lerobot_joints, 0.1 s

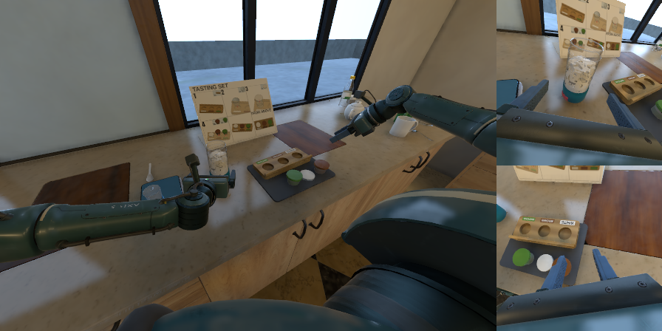R joints 50 96 -52 73 123 -63 -51, 441 -616 140, 58 24 -78, 39 -92 1, 50. L joints 86 6 -106 102 7 -65 98, 509 -142 99, 81 -47 -35, -50 -87 0, 110. Torso joints 357. Base. Camera 105 -42 447, 69 -38 -62, -48 -88 0
{"right_j1.pos": 50.3, "right_j2.pos": 95.6, "right_j3.pos": -51.5, "right_j4.pos": 73.4, "right_j5.pos": 122.7, "right_j6.pos": -62.6, "right_j7.pos": -51.1, "right_grip.pos": 45, "left_j1.pos": 85.7, "left_j2.pos": 6.3, "left_j3.pos": -106.3, "left_j4.pos": 102.4, "left_j5.pos": 7.4, "left_j6.pos": -64.5, "left_j7.pos": 97.7, "left_grip.pos": 100, "t1.pos": 356.6, "forward.pos": 0.0, "left.pos": 0.0, "turn_left.pos": 0.0}

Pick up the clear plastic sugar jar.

{"right_j1.pos": 50.3, "right_j2.pos": 95.6, "right_j3.pos": -51.5, "right_j4.pos": 73.4, "right_j5.pos": 122.6, "right_j6.pos": -62.5, "right_j7.pos": -51.0, "right_grip.pos": 45, "left_j1.pos": 85.3, "left_j2.pos": 5.7, "left_j3.pos": -106.1, "left_j4.pos": 100.3, "left_j5.pos": 7.4, "left_j6.pos": -63.2, "left_j7.pos": 97.3, "left_grip.pos": 100, "t1.pos": 356.6, "forward.pos": -0.1, "left.pos": -0.2, "turn_left.pos": 0.0}
